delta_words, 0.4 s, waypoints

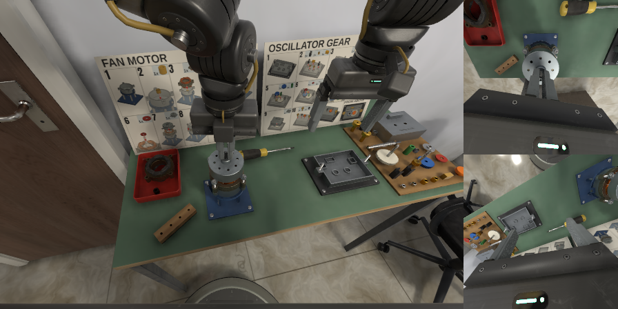R 215 258 294, 0 100 0, -100 0 0, 98. L -12 316 270, 0 100 0, 100 0 -3, 7. Base. Head 0 50. Camera 510, 0 77 64, 100 0 0

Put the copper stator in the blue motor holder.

R right 0 L down 13 close 7 B500500500
